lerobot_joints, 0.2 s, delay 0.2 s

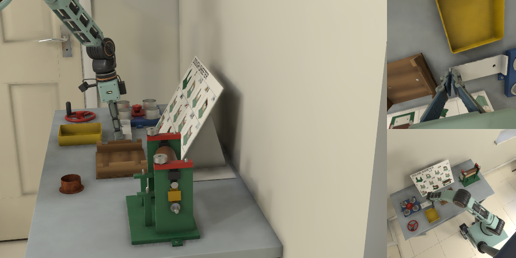R joints -32 51 7 88 -18 35 52, 514 335 41, 14 0 -99, 3 100 0, 4. Torso joints 404. Base. Camera 477 -1395 658, 15 93 -33, 99 -16 -1
{"j1.pos": -32.2, "j2.pos": 51.0, "j3.pos": 6.9, "j4.pos": 88.3, "j5.pos": -17.9, "j6.pos": 35.5, "j7.pos": 51.9, "grip.pos": 3, "t1.pos": 403.7, "forward.pos": 0.0, "left.pos": 0.0, "turn_left.pos": 0.0}

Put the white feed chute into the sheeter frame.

{"j1.pos": -26.8, "j2.pos": 39.7, "j3.pos": 8.8, "j4.pos": 95.1, "j5.pos": -16.0, "j6.pos": 39.7, "j7.pos": 46.6, "grip.pos": 0, "t1.pos": 403.8, "forward.pos": 0.0, "left.pos": 0.0, "turn_left.pos": 0.0}
